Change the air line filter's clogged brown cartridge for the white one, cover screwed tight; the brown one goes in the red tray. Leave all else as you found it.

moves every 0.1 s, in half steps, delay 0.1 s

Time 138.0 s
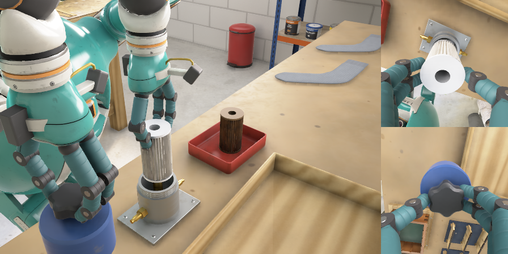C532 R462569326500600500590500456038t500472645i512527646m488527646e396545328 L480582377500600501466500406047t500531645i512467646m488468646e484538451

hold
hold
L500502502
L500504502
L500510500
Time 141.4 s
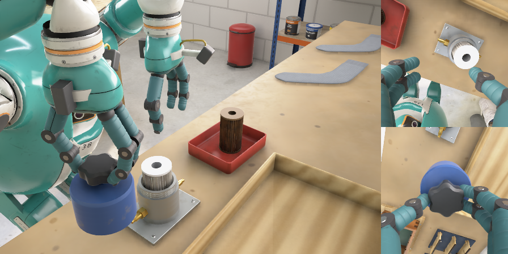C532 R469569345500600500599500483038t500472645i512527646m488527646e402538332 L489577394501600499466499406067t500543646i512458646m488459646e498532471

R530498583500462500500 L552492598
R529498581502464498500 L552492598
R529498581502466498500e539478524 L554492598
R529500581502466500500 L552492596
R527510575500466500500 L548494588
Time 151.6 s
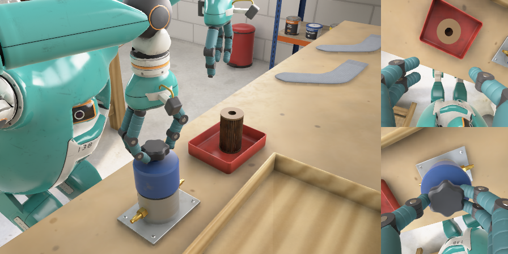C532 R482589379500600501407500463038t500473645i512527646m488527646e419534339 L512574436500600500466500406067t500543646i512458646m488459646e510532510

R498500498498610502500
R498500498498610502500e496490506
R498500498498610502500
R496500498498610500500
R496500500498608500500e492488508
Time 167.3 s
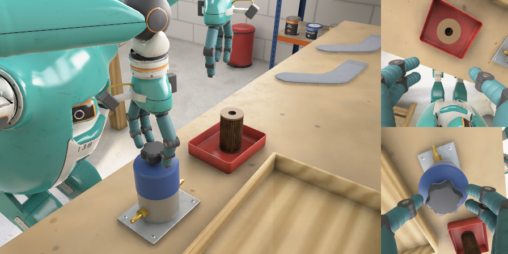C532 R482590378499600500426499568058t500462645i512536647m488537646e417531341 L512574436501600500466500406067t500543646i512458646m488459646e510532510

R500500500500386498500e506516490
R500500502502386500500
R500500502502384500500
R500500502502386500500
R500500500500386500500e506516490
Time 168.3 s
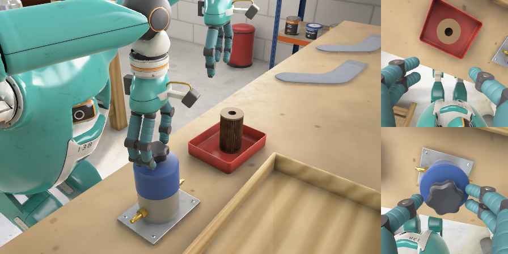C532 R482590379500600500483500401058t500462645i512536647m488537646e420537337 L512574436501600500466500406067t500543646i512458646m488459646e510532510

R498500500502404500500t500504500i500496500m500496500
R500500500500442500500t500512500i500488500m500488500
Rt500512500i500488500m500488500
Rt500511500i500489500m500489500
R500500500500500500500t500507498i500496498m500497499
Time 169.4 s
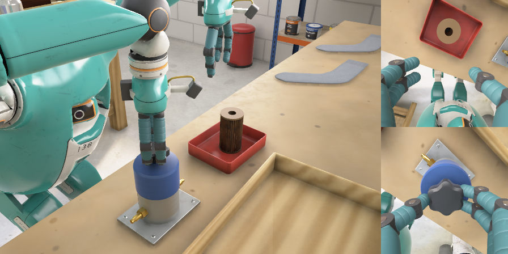C532 R481590379500600500489500401037t500472645i512527646m488526646e420537337 L512574436501600500466500406067t500543646i512458646m488459646e510532510

R504498500498616500500e496490506
R502498498500614500500
R502500496500616500500
R502500496498618500500e496490506
R500498496498616500500
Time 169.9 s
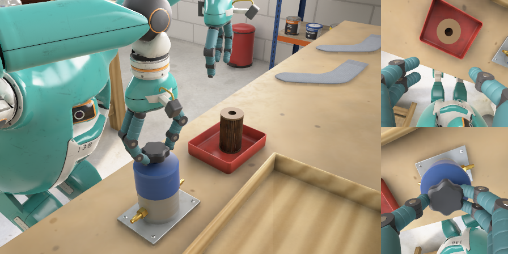C532 R482590379500600501407500463037t500472645i512527646m488526646e419534339 L512574436500600500466500406067t500543646i512458646m488459646e510532510

R500498496498616502500
R498500496498616502500
R498500496498616500500e494490506
R496498496498616500500
R496498498500614502500
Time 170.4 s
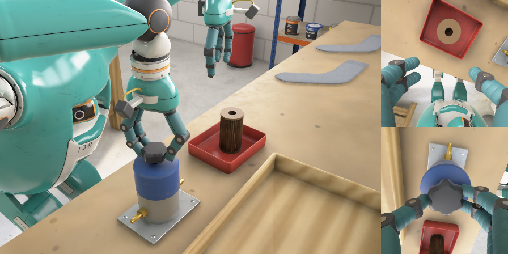C532 R482590378500600500423500564037t500472645i512527646m488526646e417531341 L512574436500600500466500406067t500543646i512458646m488459646e510533510

R496500498500602502500
R494498498500590502500e494490506
R494498500500574502500
R496500500500560502500
R496498502498550500500 L498500500
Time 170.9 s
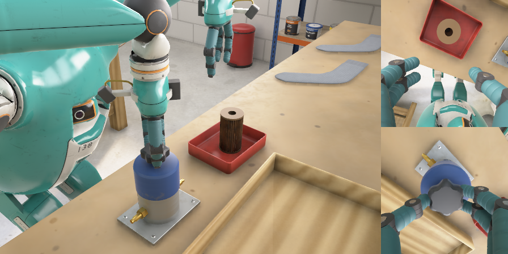C532 R482590378500600500497500600037t500472645i512527646m488526646e415527343 L512574436500600500466500406067t500543646i512458646m488459646e510532510

R496498502498546500500
R496498502500540502500
R496498502502534502500e498500500
R496498502500524500500
R500498500500514500500
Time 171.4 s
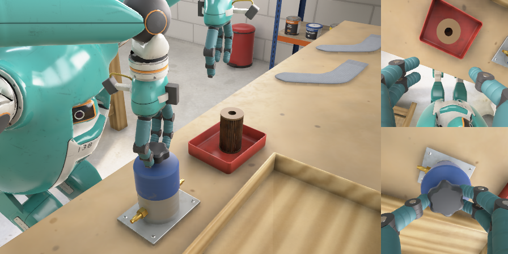C532 R481590378499600500532500595036t500473645i512526646m488527646e415526344 L512574436500600500466500406067t500543646i512458646m488459646e510533510

R502498500500510500500
R502498498500510500500
R502498498500510500500t500531486i500476491m500473490
R502498498500510500500
R502498498500514500500
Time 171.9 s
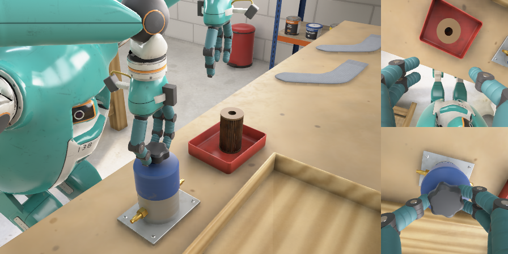C532 R481590378499600501540500592035t500474644i512525646m488527646e414526345 L512574436501600500466500406067t500543646i512458646m488459646e510533510

R502498498498518500500
R504498498498514500500
R504498496500510500500
R504498496500508498500
R504498496500508498500
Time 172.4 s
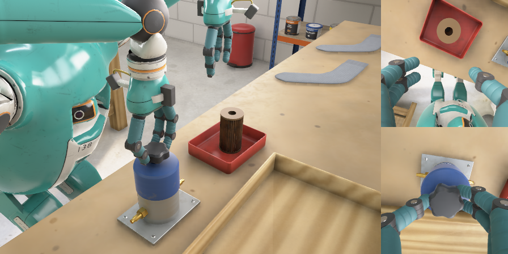C532 R481590379499600501548500588034t500475644i512524646m488527646e414525345 L512574436501600500466500406067t500543646i512458646m488459646e510533510

R502500498500500502500
R502500498500498502500
hold
hold
hold
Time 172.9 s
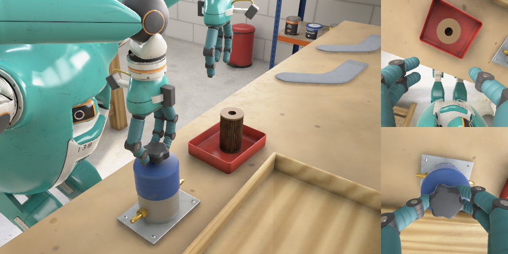C532 R480590379499600501548500588034t500474644i512524646m488528646e414525345 L512574436501600500466500406067t500543646i512458646m488459646e510533510

Rt500519494i500486496m500482495
Rt500503499i500498499m500497499
Rt500499500i500501500m500501500
Rt500498500i500502500m500502500
Rt500497500i500503500m500503500
R502500500500500500500t500494500i500508500m500505500
R502490500t500484501i500519500m500514500
R500474500t500484501i500522499m500514500
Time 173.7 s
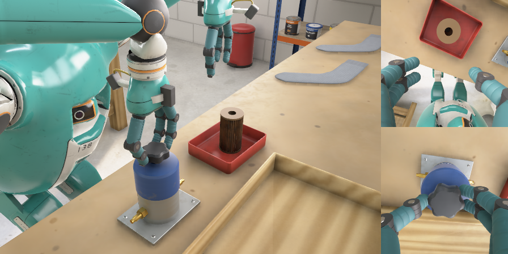C532 R481590378499600501548500588046t500469644i512530646m488533646e414525346 L512574436501600500466500406067t500543646i512458646m488459646e510533510

R496452498t500488501i500514500
R490436494i500505500m500505500
R467434477i500499500
R440442458t500499500
R422462445498500500500t500499500i500499500e434540449
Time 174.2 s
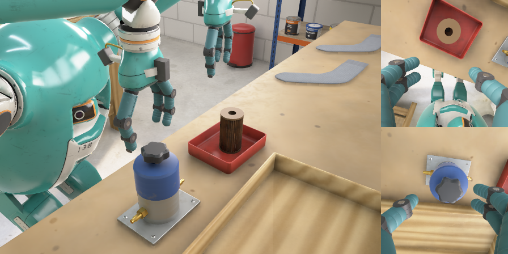C532 R476576375499600501548500588074t500454646i512546646m488545646e406525343 L512574436500600500466500406067t500543646i512458646m488459646e510533510

R415480442
R424490447500500500500
R436492455
R453496468
R471498481498500502500
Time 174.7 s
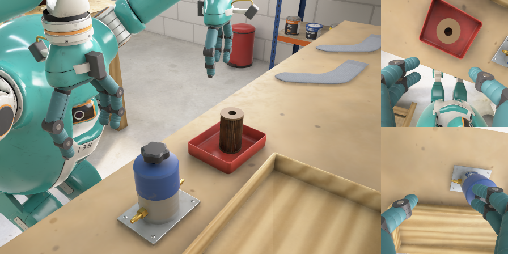C532 R456571361501600501548499588075t500454646i512546646m488545646e392540330 L512574436500600500466500406067t500543646i512458646m488459646e510533510

R488498491
hold
hold
R500502500
hold
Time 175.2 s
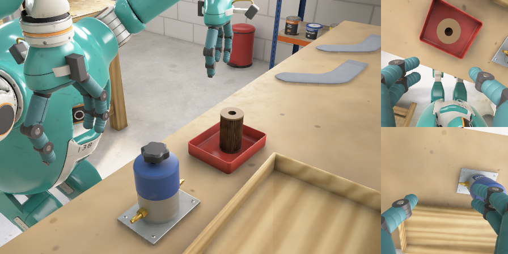C532 R454570359500600500548500588075t500454646i512546646m488545646e391541330 L512574436501600500466500406067t500543646i512458646m488459646e510533510

hold
hold
hold
hold
hold
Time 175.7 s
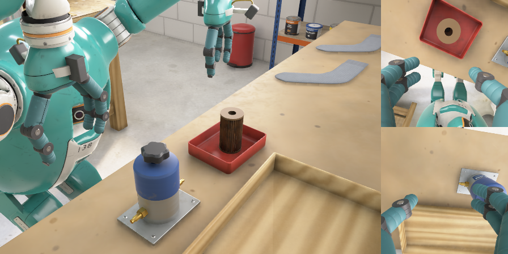C532 R454571359500600500548500588075t500454646i512546646m488545646e391541330 L512574436501600500466500406067t500543646i512458646m488459646e510533510

done
